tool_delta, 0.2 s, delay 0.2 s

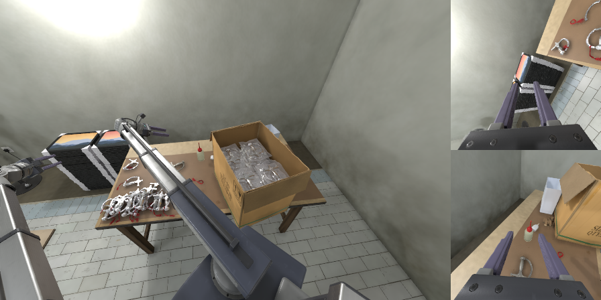R -387 593 809, 73 52 44, 52 0 -85, 54. L -886 583 555, -10 48 87, 48 79 -38, 32. Camera 921, 0 68 74, 100 0 0

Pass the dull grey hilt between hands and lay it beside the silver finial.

R458501526 L481540524498499500500
